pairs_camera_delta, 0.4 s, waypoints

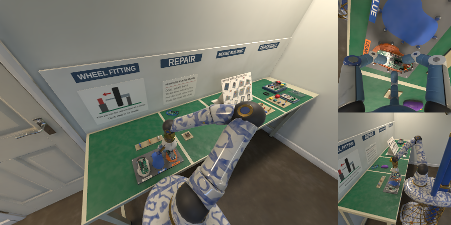R 0 260 733, -1 75 66, -35 -62 70, 39, tips 0 -27 131, 23 12 132, -26 14 132. Base. Camera 1563, 0 -75 -66

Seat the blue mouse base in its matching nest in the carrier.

position x=+0 y=-51 z=-46 rotation rx=-0.1 ry=+0.0 rz=+0.0 thumb thumb_x=+0 thumb_y=-1 thumb_z=+1 index index_x=+1 index_y=+1 index_z=+1 middle middle_x=+1 middle_y=+0 middle_z=+1 | base forward=+0 left=+0 turn_left=+0.0
